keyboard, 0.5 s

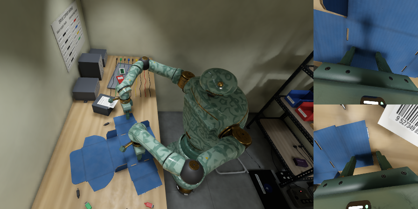R -117 839 682, 4 100 -6, -40 7 91, 60. L -22 849 416, 0 100 0, -40 0 92, 60. Base. Camera 1714, 8 73 68, 99 -10 0

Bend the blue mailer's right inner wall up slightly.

R> d3 f11 s7 L> f4
